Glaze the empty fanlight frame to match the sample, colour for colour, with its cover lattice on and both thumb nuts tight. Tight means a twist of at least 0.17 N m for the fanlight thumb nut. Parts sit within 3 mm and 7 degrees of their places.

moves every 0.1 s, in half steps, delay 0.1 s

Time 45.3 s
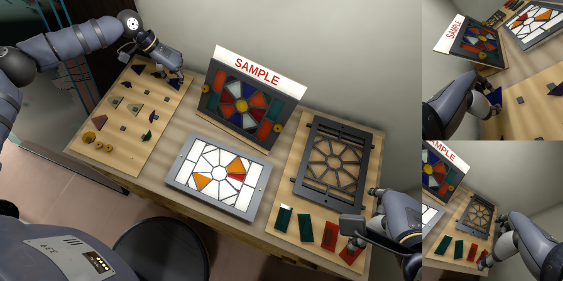C565 R570612266500600500554500584072t515488623i515606624m506544574r490540566l479539560e546569166 L463657385499600500404499526020t515477624i515429625m507455563r490457556l478458551e376599351

L524496381499460498500e460460493
L528498390498460499500e487462498
L527498400498462499500
L531500406498462499500e518496503
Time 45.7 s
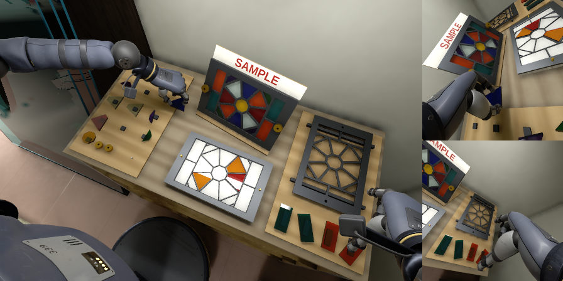C565 R570612266500600500554500584072t515488623i515606624m506544574r490540566l479539560e546569166 L468656361499600501400499498020t515477624i515429625m507455563r490457556l478458551e368591350

Re500506500 L537502406498456501500e535532506
Re500500500 L544500408498452501500e557556509
L558498406498444499500e595550506
L575500401499432498500e641538498
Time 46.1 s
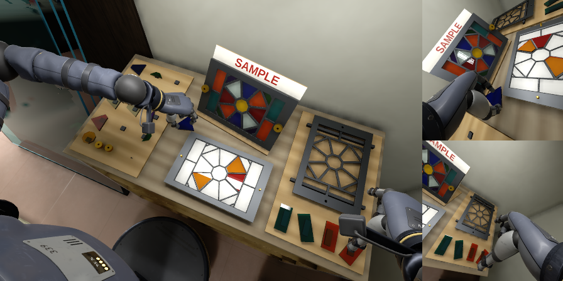C565 R570612266500600500554500584072t515488623i515606624m506544574r490540566l479539560e546569166 L476656341499600500405499467020t515477624i515429625m507455563r490457556l478458551e375595351

L594498408500426500500
L605500424500424500500
L599510448500432500500
L587514469500444500500e632514439
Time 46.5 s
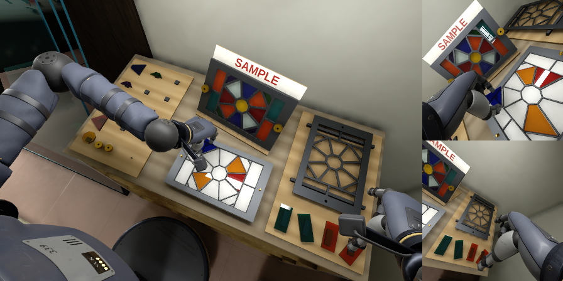C565 R570612266500600500554500584072t515488623i515606624m506544574r490540566l479539560e546569166 L495657322501600499435499424020t515477624i515429625m507455563r490457556l478458551e409603348

L558522485500462500500e584514453
L526530495500482500500e536518475
L506526500
L501512502
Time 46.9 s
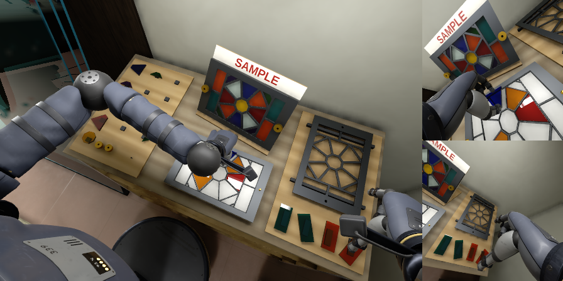C565 R570612266500600500554500584072t515488623i515606624m506544574r490540566l479539560e546569166 L508661318501600498460499409020t515477624i515429625m507455563r490457556l478458551e429607338

hold
hold
L499504498
L502508499
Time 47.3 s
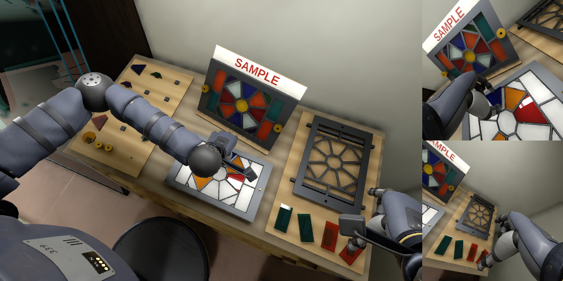C565 R570612266500600500554500584072t515488623i515606624m506544574r490540566l479539560e546569166 L508663318501600499460499409020t515477624i515429625m507455563r490457556l478458551e429608338

L502512499500498500500
L500510500
L498508499
L498504501
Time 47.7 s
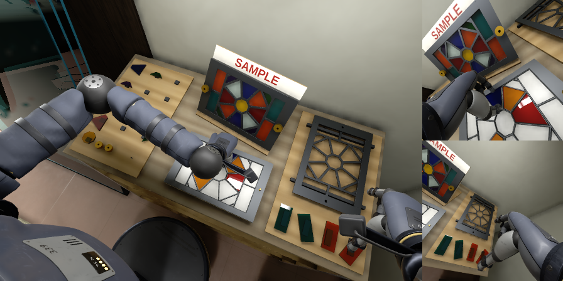C565 R570612266500600500554500584072t515488623i515606624m506544574r490540566l479539560e546569166 L509665318501600499460499408020t515477624i515429625m507455563r490457556l478458551e429609337

L500502500
hold
hold
hold
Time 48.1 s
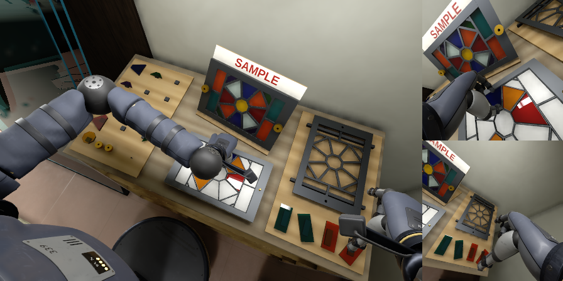C565 R570612266500600500554500584072t515488623i515606624m506544574r490540566l479539560e546569166 L509666318501600499460499408020t514477624i515429625m507455563r490457556l478458551e429609337

Lt501490498i501510498m500500501r500500501l500500501
Lt501495499i501505499m500501505r500500503l501501503
Lt501501500i500499500m499499507r500502508l501502507
Lt501503500i500497500m499501510r500501506l500502505
Lt501504500i500496500r500501503
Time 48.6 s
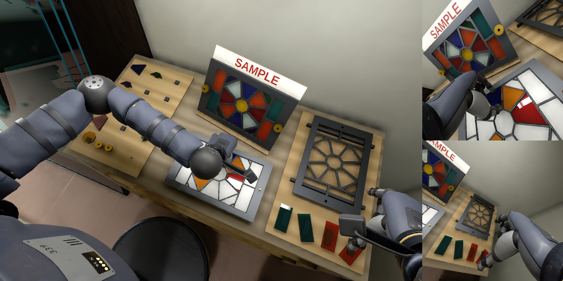C565 R570612266500600500554500584072t515488623i515606624m506544574r490540566l479539560e546569166 L509666318501600499460499408020t515477624i515429625m506456569r490459561l479460556e429609337

Lm500501504r500500502l500500502
Lr500500502
Lr500500502
L501498502i499497500r500500502l501500501
L501494502r500501501
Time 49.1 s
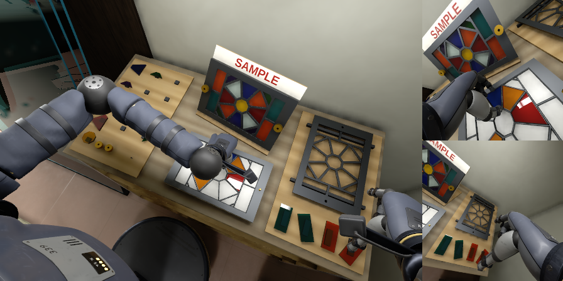C565 R570612266500600500554500584072t515488623i515606624m506544574r490540566l479539560e546569166 L509665317501600499460499408024t515481624i516427625m506457574r490459565l478460559e429609337

L493486504500504500500i499498500r500501501
L484476509500508500500i500501500
L461474524500520500500
L431482541500538500500e403474553
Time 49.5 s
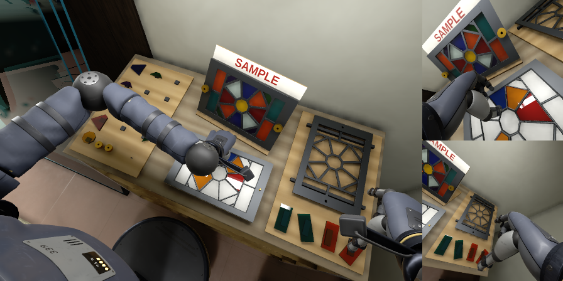C565 R570612266500600500554500584072t515488623i515606624m506544574r490540566l479539560e546569166 L507662319501600499456499410025t515481624i515425625m506457574r490460566l479461559e427608339

L404490557500552500500e358470562
L390494565500558500500e330476552
L384496567500560500500e316476533
L384498567500562500500
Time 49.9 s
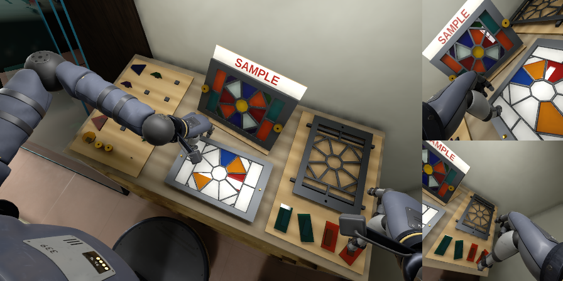C565 R570612266500600500554500584072t515488623i515606624m506544574r490540566l479539560e546569166 L486660331500600499425500433025t515481624i515425625m506457574r490460566l479461559e399602350

L390500565500560500500
L397500561500556500500e356468477
L405500559500552500500e388462472
L412498555500548500500
